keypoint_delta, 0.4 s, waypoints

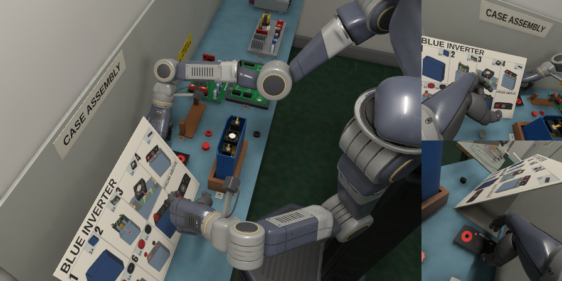R -127 878 661, 0 100 -1, -29 -1 -96, 63, tips 15 8 125, 23 86 126, 6 86 125, -10 40 66, -22 39 59. L -34 738 415, 2 65 76, 100 0 -2, 32, tips 15 -14 124, 15 -79 126, 6 -44 74, -10 -40 66, -22 -39 60. Base. Camera 950, 2 79 62, 100 -2 0

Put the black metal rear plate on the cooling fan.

R498531501502500505499500496t500500500i500500500m500499500r500500500l500500500 L500500500505500500496500500t500500500i500500500m500501499r500500500l500500500 B500500500
